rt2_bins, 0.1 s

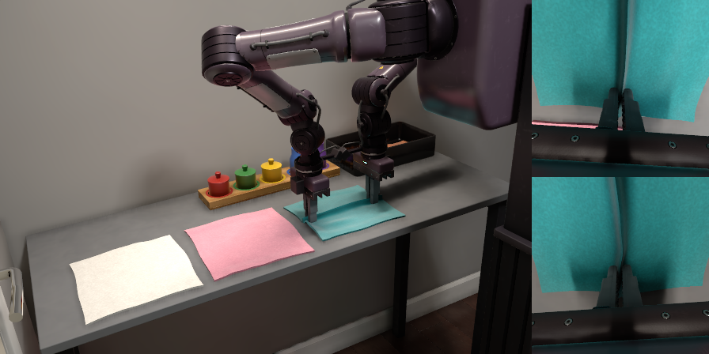R 340 62 16, 0 0 -100, 100 0 0, 4. L 343 249 16, 0 -1 -100, -100 1 0, 5. Base. Camera -655 836 646, 83 -39 -41, -45 -89 -7

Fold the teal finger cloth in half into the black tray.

0 128 128 132 128 128 128 246 128 128 131 128 128 128 245 128 128 128
